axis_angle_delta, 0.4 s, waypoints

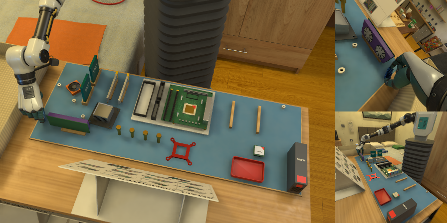R 355 -668 38, 0 0 -100, 100 -5 0, 21, tips 15 21 124, 15 70 125, 6 44 70, -10 40 62, -21 39 56. Base. Camera 1130 -488 1113, -52 20 -83, 29 95 5

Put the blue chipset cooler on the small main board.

position: 0.0 0.0 0.2; rotation: 0.54 0.79 0.29 0.1; gripper: 0.6; thumb: 0.1 2.1 -0.5; index: 0.3 -2.0 -0.5; middle: 0.0 0.0 -0.5; ring: 0.0 0.1 -0.5; little: 0.0 0.1 -0.3
base: 0.0 0.0 0.0
